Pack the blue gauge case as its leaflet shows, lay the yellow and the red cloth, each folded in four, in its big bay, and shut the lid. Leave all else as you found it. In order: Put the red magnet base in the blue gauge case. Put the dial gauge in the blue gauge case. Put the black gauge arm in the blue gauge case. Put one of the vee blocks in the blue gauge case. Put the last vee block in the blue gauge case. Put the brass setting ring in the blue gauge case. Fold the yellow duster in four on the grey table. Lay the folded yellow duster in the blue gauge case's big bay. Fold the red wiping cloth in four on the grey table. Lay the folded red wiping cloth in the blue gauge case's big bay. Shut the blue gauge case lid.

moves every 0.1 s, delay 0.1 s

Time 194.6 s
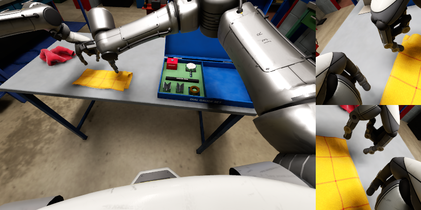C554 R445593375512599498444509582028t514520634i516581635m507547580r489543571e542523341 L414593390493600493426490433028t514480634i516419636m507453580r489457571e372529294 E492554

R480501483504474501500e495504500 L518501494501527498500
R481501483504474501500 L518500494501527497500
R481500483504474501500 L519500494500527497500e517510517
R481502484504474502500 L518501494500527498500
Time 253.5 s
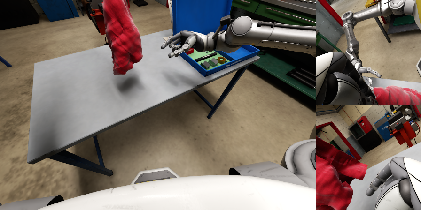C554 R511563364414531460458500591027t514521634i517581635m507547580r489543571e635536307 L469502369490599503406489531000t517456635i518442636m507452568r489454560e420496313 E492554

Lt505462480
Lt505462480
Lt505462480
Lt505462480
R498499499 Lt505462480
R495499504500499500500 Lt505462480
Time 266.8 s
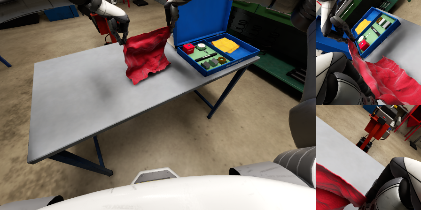C554 R516565415500600499450501587000t517542635i519555636m507548567r489547560e597517333 L462565384492599515413500450000t517456635i518442636m507452568r489454560e382525304 E492554

R486525524t505540480 L486526523t505462480
R486525524t505540480 L485525524t505462480
R486524523t505540480 L486525524t505461480
R486525523t505539480 L486524523t505461480
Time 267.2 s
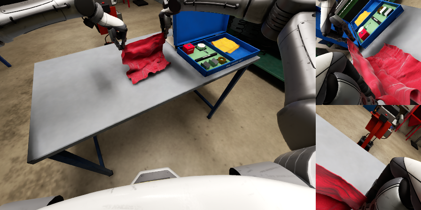C554 R510576425500600499450501587000t517542635i519555636m507548567r489547560e587524339 L456576395492599514413500450000t517456635i518442636m507452568r489454560e383533307 E492554

R486525524t505539480 L487525523t505462480
R488523522t505540480 L488522521t505462480e512512510
R489519518t505540480 L489520518t505462480
R492513512t505540480 L492513513t505461480
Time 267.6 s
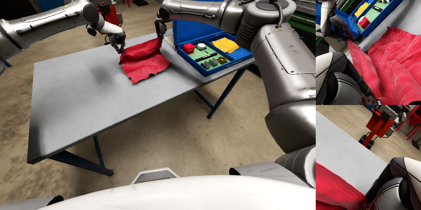C554 R504587435500600499450501587000t517542635i519555636m507548567r489547560e574533343 L450587404492599514413500450000t517456635i518442636m507452568r489454560e387539310 E492554

R495508507t505540480 L496508507t505461480
R498503503t505540480 L498503503t505462480
R500500500t505540480 Lt505462480
Rt505540480 Lt505462480
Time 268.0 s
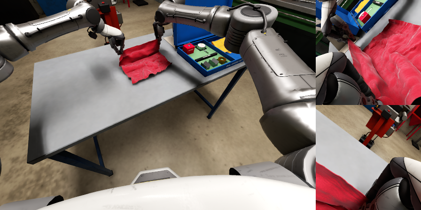C554 R502591439500600500450500587000t517542635i519555636m507548567r489547560e567537344 L448591408492599515413500450000t517456635i518442636m507452568r489454560e389541312 E492554

Rt505540480 Lt505461480
Rt505540480 Lt505461480
Rt505540480 Lt505462480
R500498499t505540480 Lt505462480
R500497499t505540480 L501498499t505462480
Rt505540480 Lt505461480
Rt505540480 Lt505461480
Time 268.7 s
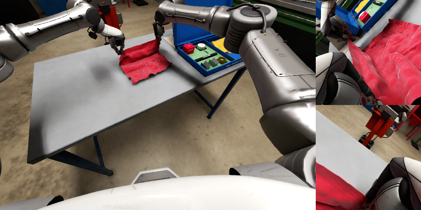C554 R502590439500600500450500587000t517542635i519555636m507548567r489547560e567537344 L448591408492599515413500450000t517456635i518442636m507452568r489454560e389541312 E492554

R501499499t505540480 L500499499t505462480
Rt505540480 Lt505462480
R501498497t505540480 L501499498501500501500t505462480
R503497495502500501500t505540480e506499499 L503497495502501501500t505461480
R505494492504499502500t505539480e516495497 L505494491503502502500t505461480
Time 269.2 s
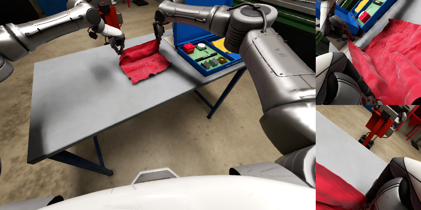C554 R502590439500600500450500587000t517542635i519555636m507548567r489547560e567537344 L448591408491598516413500451000t517456635i518442636m507452568r489454560e389541312 E492554

R507491486507499504500t505539480e529496496 L507491485505504505500t505462480
R509490481509499505500t505540480 L509490479507505507500t505462480
R512491477510498507500t505540480 L513490474509506508500t505462480
R512494474511497508500t505540480 L514493472510507510500t505462480
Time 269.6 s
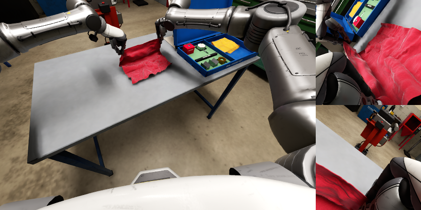C554 R505587434494599512449487585000t517542635i519555636m507548567r489547560e580534342 L451587401484596525410497456000t517456635i518442636m507452568r489454560e385539309 E492554

R513498473511497507500t505539480 L514497470511507511500t505462480
R513503472510498507500t505539480 L515503469512506512500t505462480
R512508473509498507500t505539480 L514509469512505512500t505462480
R511513474509498507500t505539480 L514514471512505512500t505462480
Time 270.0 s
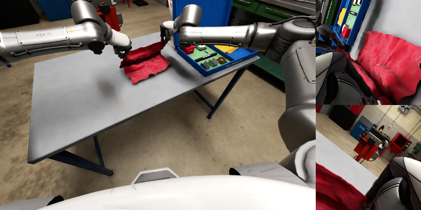C554 R510586423483595528449468580000t517542635i519555636m507548567r489547560e600540336 L457587390472586543408488463000t517456635i518442636m507452568r489454560e380538305 E492554

R511517476508498506500t505539480 L513517473511504512500t505462480
R510520478507498505500t505539480e522536483 L513519474510503512500t505462480
R510523481507498505500t505539480e518537483 L512522476509503511500t505462480
R508525483506499504500t505539480 L509522480508503509500t505462480
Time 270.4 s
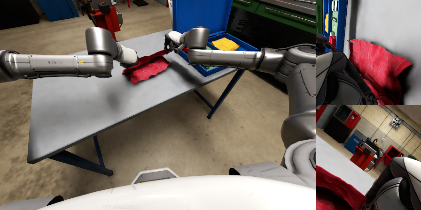C554 R514593414475589538450454574000t517542635i518555636m507548567r489547560e613555328 L462594379460571558409477466000t517456635i518442636m507452568r489454560e380544305 E492554

R507523487504499503500t505539480 L507521485506502507500t505462480
R504519490503499503500t505539480 L505517489504501505500t505462480e507511505
R502513494t505539480 L503511492502501504500t505462480e504506503
R501508496501500501500t505539480 L501506495t505462480
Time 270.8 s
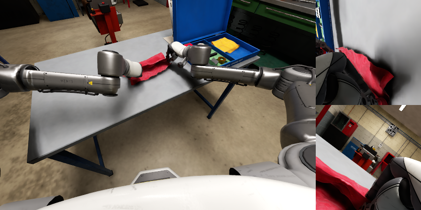C554 R516602409470585543451448570000t517542635i518555636m507548567r489547560e618568322 L465602374456562564410471466000t517456635i518442636m507452568r489454560e382551307 E492554

R501503498t505539480 Lt505462480
Rt505539480 Lt505462480
Rt505539480 Lt505462480
Rt505539480 L500499499t505462480
Rt505539480 Lt505462480
Rt505539480 Lt505462480
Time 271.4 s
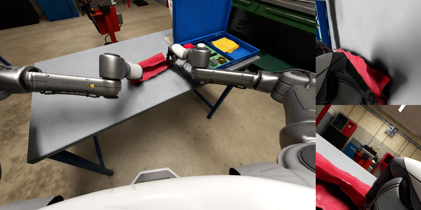C554 R517604408470585543452447570000t517542635i518555636m507548567r489547560e618572320 L465603373455562565411470466000t517456635i518442636m507452568r489454560e383553307 E492554

R499499500t505539480 L500499499501500500500t505462480
Rt505539480 Lt505462480
Rt505539480 Lt505462480
Rt505539480 Lt505462480
Rt505539480 Lt505462480
Rt505539480 Lt505462480
R500498498t505539480 L500499498501501502500t505462480
R500498497t505539480 L500499496502502506500t505462480
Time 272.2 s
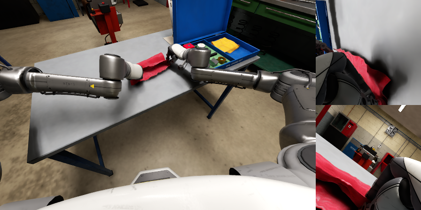C554 R517604409470585543452447570000t517542635i518555636m507548567r489547560e618572321 L465603373455561565411471466000t517456635i518442636m507452568r489454560e383553307 E492554

R501499495t505539480 L502499493503504510500t505462480
R502499494t505539480 L504500491504505514500t505462480
R502499495t505539480 L503500492504505513500t505462480
R501499496t505539480 L502499494503504510500t505462480
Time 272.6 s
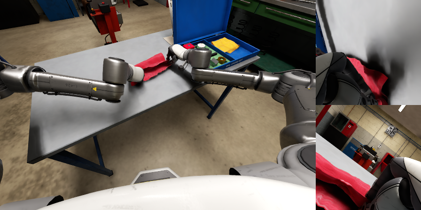C554 R517603407470585543452447570000t517542635i518555636m507548567r489547560e619572320 L466603371451552570414460469000t517456635i518442636m507452568r489454560e386552310 E492554

R500499497t505539480 Lt505462480
Rt505539480 L500500498t505462480
Rt505539480 L499499499500500500500t505462480
Rt505539480 Lt505462480
Rt505539480 Lt505462480
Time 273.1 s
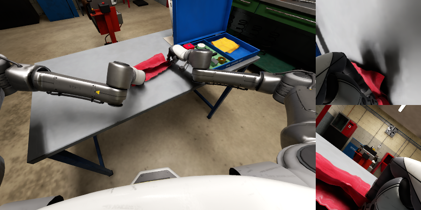C554 R518603406470585543452447570000t517542635i518555636m507548567r489547560e620572319 L466602370449546573417453471000t517456635i518442636m507452568r489454560e388551311 E492554

Rt505539480 Lt505462480
Rt505539480 L499500499t505462480
Rt505539480 Lt505462480
Rt505539480 Lt505462480
Rt505539480 Lt505462480
Rt505539480 Lt505462480
Rt505539480 Lt505462480
Rt505537482i507466481m500500501 Lt505464481i508536480
Rt502520491i503483492m500499504r500498504 Lt502482491i504520491m500501504r500501504
Rt499495498i499510500m500498508r500499507 Lt498507498i500494498m500501506r500501506
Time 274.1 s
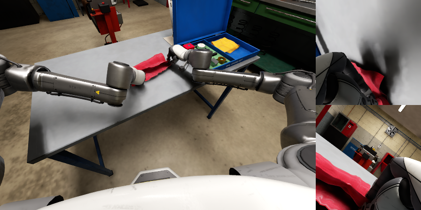C554 R518603406470585543452447570000t517542635i518555636m507548568r489547560e620572319 L466603370449546573417453471000t517456635i517442636m507452568r489454560e388551311 E492554

Rt497483499i498522501m500500507r500498509 Lt497519499i498479500m500502509r500503508
Rt497482499i498524500m500500505 Lt497521500i499479499m500500505r500502507
Rt498487500i499514499r500498504 Lt498514500i499486500r500501505
Rt500496500i500503499m500500502r500499502 Lt499504500i500498500m500500502
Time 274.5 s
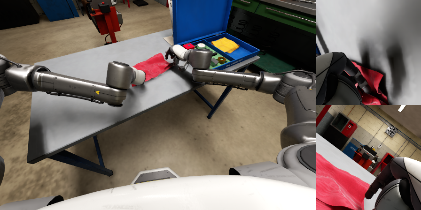C554 R518603406470585543452447570020t515526634i516577636m507547576r489544570e620572319 L466603370449546573417453471020t514474634i516423635m507453577r489457570e388551311 E492554

Rm500500502 Lm500500503
Rm500500502
Rm500500502
Rm500500502
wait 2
R500498498 L500499496
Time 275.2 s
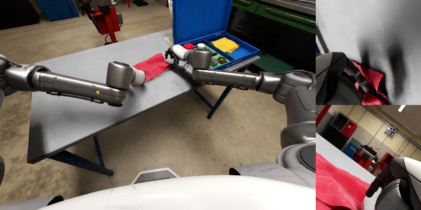C554 R518603406470585543452447570022t514524634i516577635m507547580r489543571e620572319 L466603370449546573417453471022t514476634i516423636m507453580r489457571e388551311 E492554

R502496497 L501498493
R504493495 L504497489
R506491494 L506496485
R507488493499500499500 L506494484499498497500
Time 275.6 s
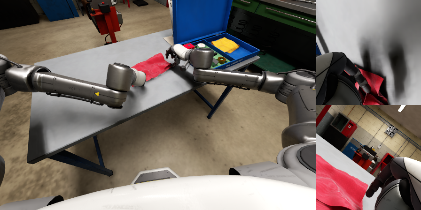C554 R519602405470585543452447570022t514524634i516577635m507547580r489543571e621571319 L468602366449546573417453472022t514476634i516423636m507453580r489457571e388551311 E492554

R507487493498499498500 L505491484497496494500
R505485494496498496500 L503488487494494490500
R502484495493498495500 L501485492492493486500e492491495
R501483496492498494500 L498482496490491482500e487490491
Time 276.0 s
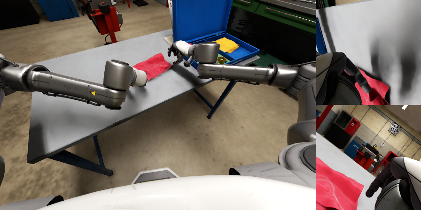C554 R522596403472588539448452571022t514524634i516577635m507547580r489543571e624562318 L470598361450556567414461469022t514476634i516423636m507453580r489457571e388551311 E492554

R501483497491497493500 L497480498489489479500e485492489
R500483497491497493500 L496479499489488478500
R500484496491497493500 L496481500489489479500
R499485497492497493500 L496483500490490482500
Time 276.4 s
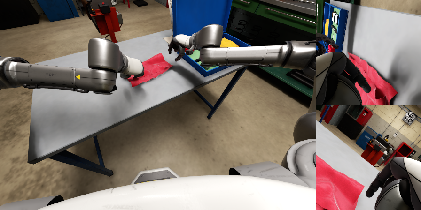C554 R523591401480594526442467574022t514524634i516577635m507547580r489543571e622544321 L469592359462579548411482459022t514476634i516423636m507453580r489457571e381547307 E492554

R500487498493498494500e488468506 L497486499492492485500
R500491498495499496500e491478504 L497490499495494489500
R500494498497499498500e493487503 L498493500497496493500
R500497498
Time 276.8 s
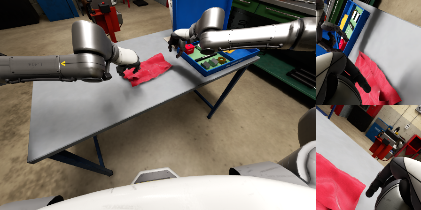C554 R523586400486598517437478575022t514524634i516577635m507547580r489543571e619531323 L469587359474590536414495450022t514476634i516423636m507453580r489457571e376546302 E492554

hold
R500499499
hold
L500500498t500499500i500502500
L501506499504501502500t501496500i500506500
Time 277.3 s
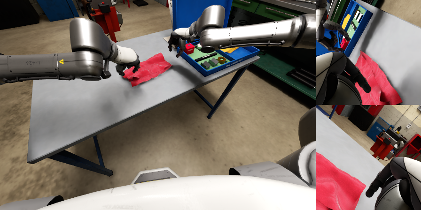C554 R523586400486598516437479575022t514524634i516577635m507547580r489543571e619529323 L469586359475590535414496449022t514476634i516423636m507453580r489457571e376545301 E492554

L502513501509501505500t501493501
L504521502515502508500t502491501i500506500
L505528502519503511500t501496500i500506500
L506530503521503511500i500502500
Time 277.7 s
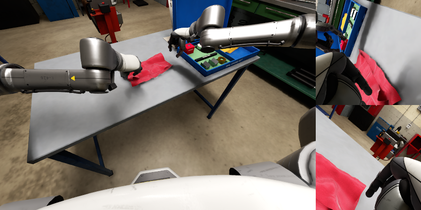C554 R523586400486598516437479575022t514524634i516577635m507547580r489543571e618529323 L470593361469581549413496451010t515468635i517430636m507453580r489457571e378552303 E492554

L505528503520503510500t501494498i501506498r500500499
L501520505513502507500t500499500i500501500r500499500
L497512507507501504500t500499500i500502500r500499500
L495506508t500495498i501507498m500500498r500500498e498501498
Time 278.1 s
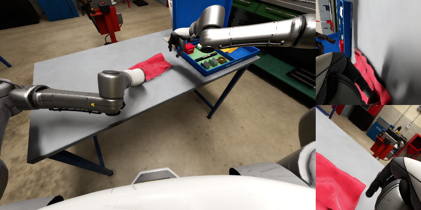C554 R523586400486598516437479575022t514524634i516577635m507547580r489543571e618529323 L471602364461563567412496453005t516465634i517434635m507453580r489456571e382567304 E492554

L494504509t500500501i500499500m499500501r500501500
L494503510i499497501
L493503509t499503501m500500501
L495502506
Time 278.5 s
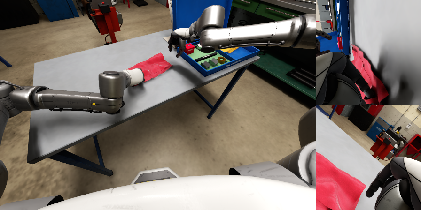C554 R523586400486598516437479575022t514524634i516577635m507547580r489543571e618529323 L468605368461562568412496453005t516465635i517434635m506453580r489457571e381568303 E492554

L497501504
L499500502
hold
hold
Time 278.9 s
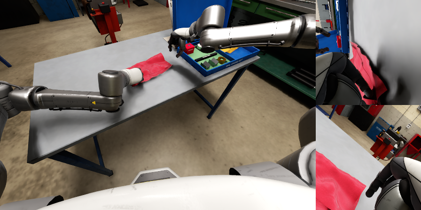C554 R523586400486598516437479575022t514524634i516577635m507547580r489543571e618529323 L467605370461562568412496453006t516465634i517434636m507453580r489457571e380568302 E492554

Lt500498500i500502500
Lt501495500i501505500
Li501506500
Lt501496500i501506500
Lt501496500i501506500
Li501506499
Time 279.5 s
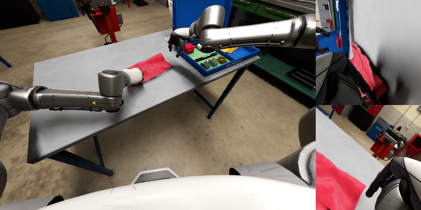C554 R523586400486598516437479575022t514524634i516577635m507547580r489543571e618529323 L467605370461562568412496453000t517461634i518440636m507453580r489457571e380568302 E492554

Lt501496500i501506498
Lt501495500i501506498
Li500505499
Lt501497499i500501500
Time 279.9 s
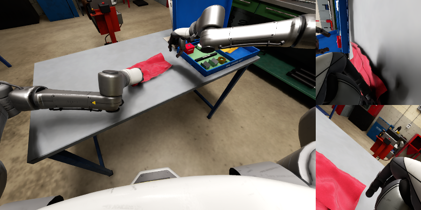C554 R523586400486598516437479575022t514524634i516577635m507547580r489543571e618529323 L467605370461562568412496453000t517459635i518443636m507453580r489457571e380568302 E492554

Lt502483494i502515494m500500498r500499499
Lt504469487i506529487m500500496r500500497
Lt506458479i508537478r500500497
Lt506458480m500500497r500500497
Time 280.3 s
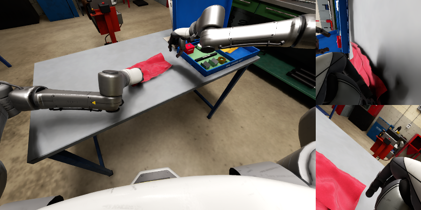C554 R523586400486598516437479575022t514524634i516577635m507547580r489543571e618529323 L467605370461562568412496453000t517459635i518446635m507453578r489456570e380568302 E492554

Lt506458479m500500497r500500497
Lt505459479m500500497r500500497
Lt505459479i507534479m500500497r500500497
Lt505459479m500500497r500499497
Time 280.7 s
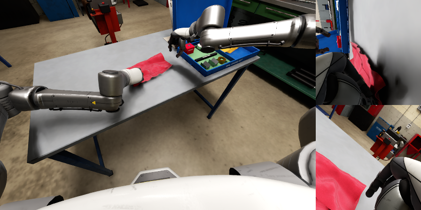C554 R523586400486598516437479575022t514524634i516577635m507547580r489543571e618529323 L467605370461562568412496453000t517458635i519448635m507453574r489457566e380568302 E492554

L500498498499500503500t505459479m500500497r500499497
L500497496497500507500t505459479m500500497
L502495493493500512500t505459479m500499497r500499498
L504494490489500518500t505459479
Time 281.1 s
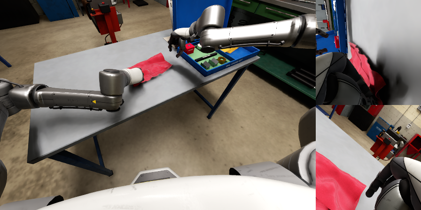C554 R523586400486598516437479575022t514524634i516577635m507547580r489543571e619529323 L467605369458561567412491453000t517458635i519448635m507453570r489456562e382565304 E492554

L506495488487500523500t506459479m500499499r500498499
L507499487486500524500t506459479
L506500488487499522500t506459479e536473524
L504501490490499517500t505459479
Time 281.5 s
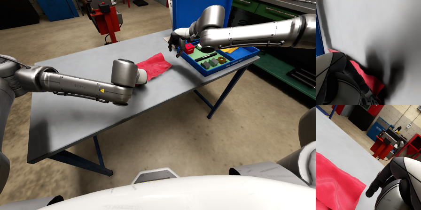C554 R523586400486598516437479575022t514524634i516577635m507547580r489543571e618529323 L468604365440556557420457458000t517457635i519448635m507452568r489454560e393553314 E492554

L502500492494500511500t505459479
L501500495497500505500t505459479
Lt505459479
Lt505459479
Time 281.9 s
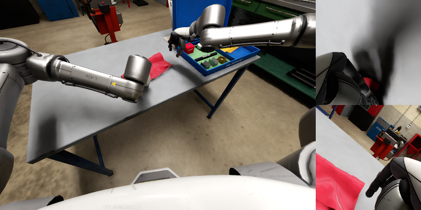C554 R523585400486598516437479575022t514524634i516577635m507547580r489543571e618529323 L469604361430550551430439463000t517457635i519448635m507452568r489453560e402547320 E492554

Lt505459479
Lt505462481i506531481
Lt502478490i503516491m500501505r500502504
Lt500498497i499495499m500501506r500501507
Lt499507499i498487501m500502509r500502509
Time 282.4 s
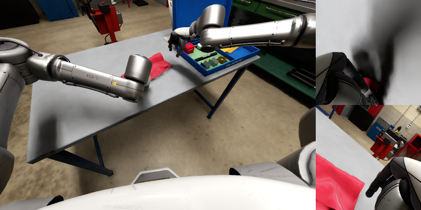C554 R523585400486598516437479575022t514524634i516577635m507547580r489543571e618529323 L469604361430550551429439463000t517457635i518446635m507452571r489455563e402547320 E492554

Lt498509500i498487501r500502507
Lt499508501i499490501m500501504
Lt500503500i500497500m500500502
Li500501500m500499502
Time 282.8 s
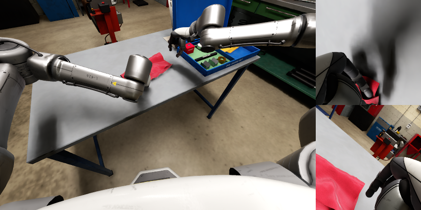C554 R523585400486598516437479575022t514524634i516577635m507547580r489543571e618529323 L469604361430550551430439463006t516465634i517433635m507454579r489457571e402547320 E492554

Lt500499500
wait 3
L500499497
L501498493
L502497489
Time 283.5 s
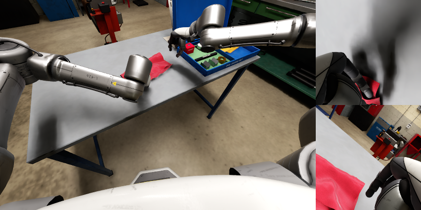C554 R523585400486598516437479575022t514524634i516577635m507547580r489543571e618529323 L470604361430550551429439463005t516465634i517434635m507453580r489457571e402547320 E492554

L503496486
L503496487
L502497491
hold
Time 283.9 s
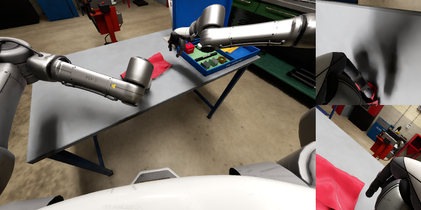C554 R523585400486598516437479575022t514524634i516577635m507547580r489543571e618529323 L471602356430550551429439463005t516465634i517434635m507453580r489457571e403547320 E492554

L499499498
hold
hold
R498499498499498499500t500497500i500503500 L500497500500499498500t500502500i500498500
R497499497499494498500t499496500i500504500 L500495501500497495500t499505500i499494500
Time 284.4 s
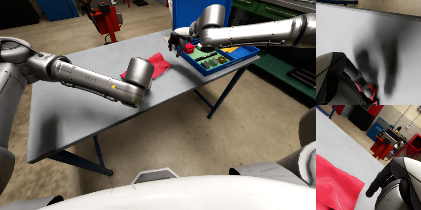C554 R523586400486598516437479574022t514524634i516578635m507547580r489543571e618529323 L471602355430551551429440463005t516465634i517434635m507453580r489457571e403547320 E492554

R495499495498489497500 L500492503499494491500t498509500i499491500
R493500494498485495500 L500488505498492487500t498510500i499489500
R491500493497480494500 L500484506498490484500t498510500i500489500
R490499492496477493500 L500482507498488481500i500493500
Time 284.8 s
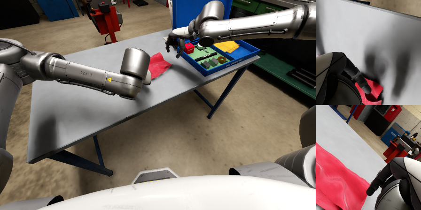C554 R521586398490599511423485562028t514520634i516581635m507547580r489543571e615524324 L472599357434562543425450457021t514475634i516423635m507453580r489457571e400547319 E492554

R488499491496475493500 L501481509498487480500
R487500490497474493500 L500483511498488480500
R486502489498474495500 L501486516497490481500
R484503489499474496500e478514517 L502490522496491482500
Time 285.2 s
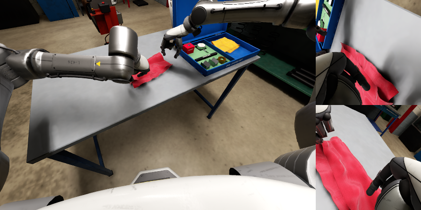C554 R516587395497600504405496530028t514520634i516581635m507547580r489543571e608521328 L473592361449581530422471444028t514480634i516418635m507453580r489457571e394548315 E492554

R482506490501474497500e477516517 L503495531494494483500
R480507490503474499500e478517515 L503499538493496483500
R479509490505474500500e478518514 L504503543493498484500
R478508490506474501500e478518513 L505504546493499485500
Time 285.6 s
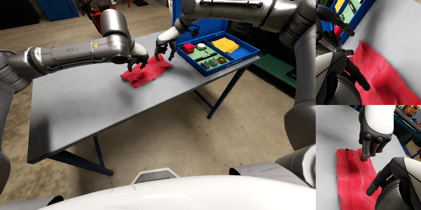C554 R509590390498600506400498491028t514520634i516581635m507547580r489543571e600528334 L475592375469594517422485439028t514480634i516418635m507453580r489457571e392552314 E492554

R478508490505474501500e475517513 L505505546493499485500
R478507490505475501500 L505505545493499486500
R481507491505478501500 L504505540494499487500
R484506492504481500500 L505503533496499489500
